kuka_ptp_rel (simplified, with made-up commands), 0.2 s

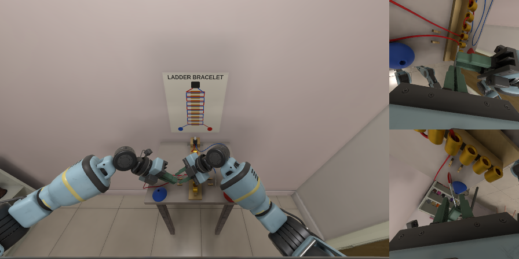R joints 44 7 -38 97 56 -82 94, 431 62 106, 0 70 -71, -71 -50 -49, 25. L joints 56 45 -57 110 87 -60 47, 410 88 118, 0 -71 -71, 0 -71 71, 3. Torso joints 488. Base. Head 0 40. Camera 137 0 620, 77 0 -64, 0 -100 0

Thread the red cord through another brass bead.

R: PTP_REL {A1 -0.12, A2 -0.03, A3 -0.09, A4 0.03, A5 -0.12, A6 0.10, A7 0.01}
L: GRIP(0.4)
